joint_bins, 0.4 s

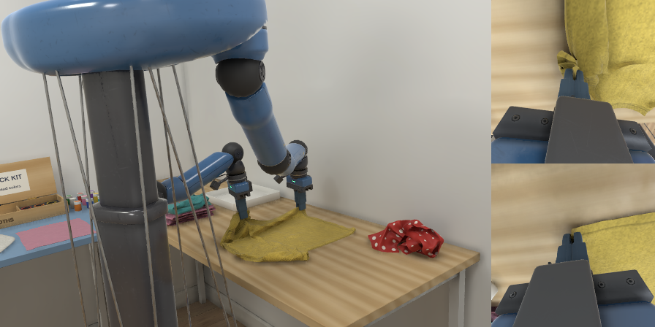R joints -8 38 52 0 -85 36, 668 -130 842, 10 1 -99, -47 -88 -6, 5. L joints -29 10 102 2 -107 -14, 449 6 869, 5 -7 -100, -69 -72 2, 4. Torso joints 696. Base. Camera -900 -717 1368, 87 45 -20, 44 -89 -7

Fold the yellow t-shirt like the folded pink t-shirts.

123 140 99 120 140 134 18 141 131 105 125 137 140 0 128 128 128 128
